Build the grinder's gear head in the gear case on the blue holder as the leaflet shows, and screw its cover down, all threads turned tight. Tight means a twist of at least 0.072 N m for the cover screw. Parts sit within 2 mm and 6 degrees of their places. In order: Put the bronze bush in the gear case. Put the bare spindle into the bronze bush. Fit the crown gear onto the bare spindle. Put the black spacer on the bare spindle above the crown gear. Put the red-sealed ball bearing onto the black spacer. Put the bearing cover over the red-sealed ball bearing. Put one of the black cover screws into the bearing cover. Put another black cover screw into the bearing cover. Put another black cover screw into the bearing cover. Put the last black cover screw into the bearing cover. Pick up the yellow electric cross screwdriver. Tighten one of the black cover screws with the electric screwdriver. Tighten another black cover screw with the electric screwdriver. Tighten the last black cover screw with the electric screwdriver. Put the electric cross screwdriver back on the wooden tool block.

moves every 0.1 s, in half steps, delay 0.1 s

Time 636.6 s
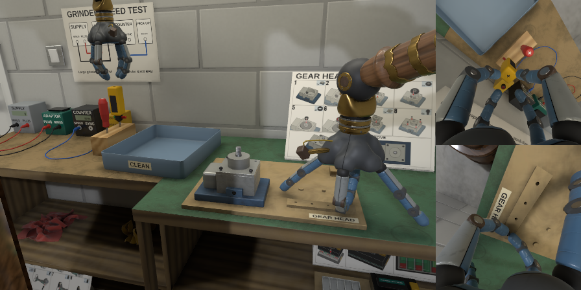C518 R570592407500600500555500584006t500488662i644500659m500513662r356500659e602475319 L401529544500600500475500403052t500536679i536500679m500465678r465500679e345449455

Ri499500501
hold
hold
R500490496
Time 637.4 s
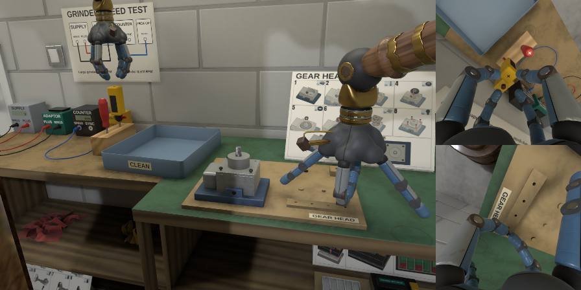C518 R569585407500600500555500584007t500487663i644500660m500514663r356500660e604472318 L401529544500600500475500403052t500536679i536500679m500465678r465500679e345449455

R472410515500482500500m500499499e519454526
R457416525500474500500e513456546
R446432534498466501500e506462562
R441452537498462501500e500472571
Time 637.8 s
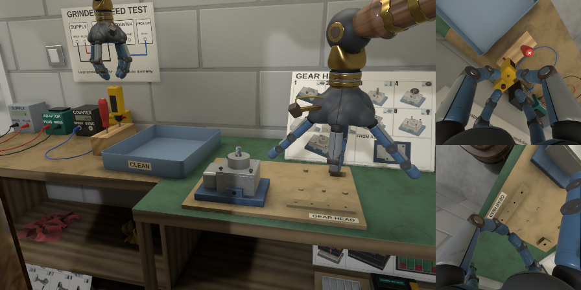C518 R562568411500600501541499591007t500487663i644500660m500514662r356500660e608463322 L401528543500600500475500403052t500536679i536500679m500465678r465500679e345449455

R440466535498460501500m500499500e493480573
R440478535500462500500e488488571
R441484534500462500500e483490572
R440490533501462502500e479492572
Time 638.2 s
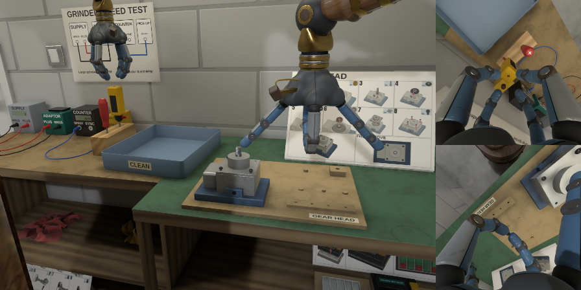C518 R549561420500600500512500599007t500487663i644500660m500514663r356500660e607458337 L401529544500600500475500403052t500536679i536500679m500465678r465500679e345449455

R440492533501462502500
R441492534500462500500
R441492534500464500500
R441496534501464502500
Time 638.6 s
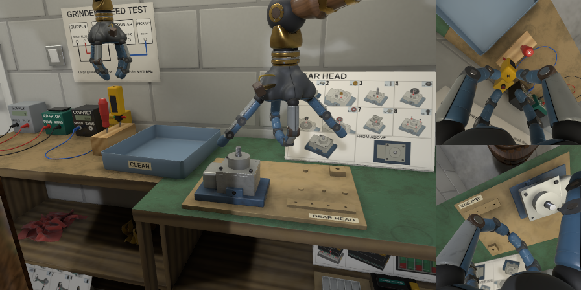C518 R536559428500600500482500598007t500487663i644500660m500514663r356500660e602456352 L401529544500600500475500403052t500536679i536500679m500465678r465500679e345449455

R445506532501464502500e467498563
R455526526503470501500
R467544518502478499500
R481550507500488500500
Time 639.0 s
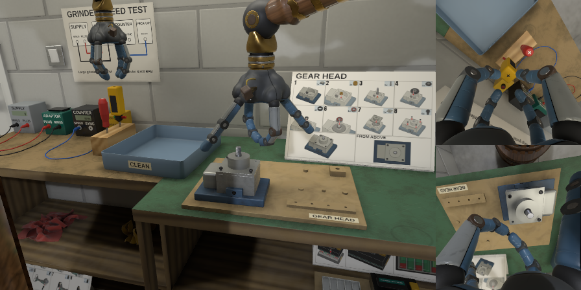C518 R524563435500600500459500591007t500487663i644500660m500514663r356500660e595456365 L401529544500600500475500403052t500536679i536500679m500465678r465500679e345448455

R493544500501496502500
R501524497
hold
hold
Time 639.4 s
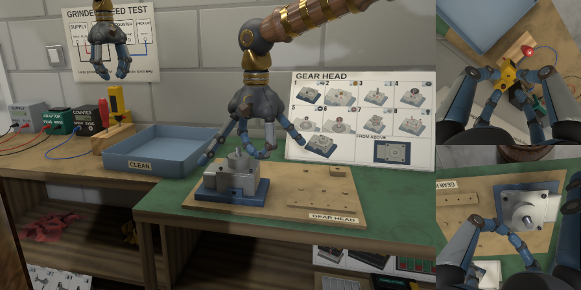C518 R522571436500600500455500589007t500487663i644500660m500514663r356500660e591461367 L401529544500600500475500403052t500536679i536500679m500465678r465500679e345448455

hold
hold
hold
hold
hold
